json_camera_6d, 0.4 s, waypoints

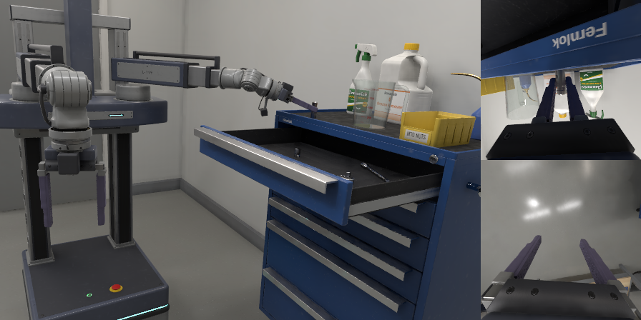R -307 110 721, -6 97 25, 97 0 23, 80. L 252 -180 1352, 90 37 21, -12 -26 96, 19. Camera 1148, 6 -97 -25
{"right": {"position": [-0.307, 0.110, 0.721], "rotation": [-0.222, -0.261, 0.939, 0.973, 0.001, 0.231], "gripper": 0.080}, "left": {"position": [0.252, -0.180, 1.352], "rotation": [-0.409, 0.892, 0.191, -0.120, -0.260, 0.958], "gripper": 0.019}}

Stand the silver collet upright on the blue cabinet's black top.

{"right": {"position": [-0.307, 0.110, 0.721], "rotation": [-0.222, -0.261, 0.939, 0.973, 0.001, 0.231], "gripper": 0.080}, "left": {"position": [0.252, -0.180, 1.352], "rotation": [-0.410, 0.892, 0.190, -0.120, -0.260, 0.958], "gripper": 0.046}}
